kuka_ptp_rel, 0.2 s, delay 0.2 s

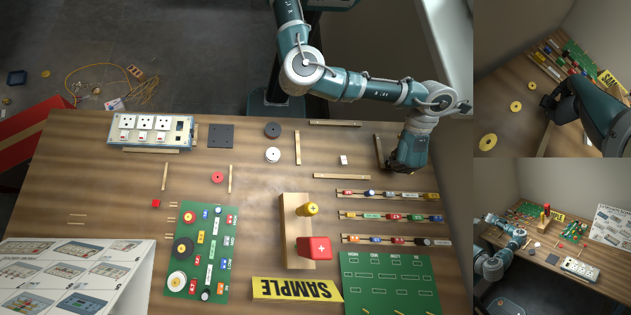R joints 73 -10 -88 74 36 -82 79, 536 260 28, 1 1 -100, 99 12 1, 11, tips 15 29 124, 15 65 125, 7 44 68, -10 40 61, -21 39 55. Torso joints 642. Base. Camera 766 -224 667, -33 -1 -95, -6 100 1

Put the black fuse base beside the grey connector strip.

PTP_REL {A1 2.56, A2 0.15, A3 1.32, A4 1.28, A5 2.26, A6 -1.93, A7 -0.40}
GRIP(0.0)
SET_index({index_x 0.7, index_y -1.0, index_z -0.3})
SET_middle({middle_x 0.0, middle_y 0.0, middle_z -1.7})
SET_ring({ring_x 0.1, ring_y 0.8, ring_z -2.5})
SET_little({little_x -0.2, little_y 1.1, little_z -1.9})
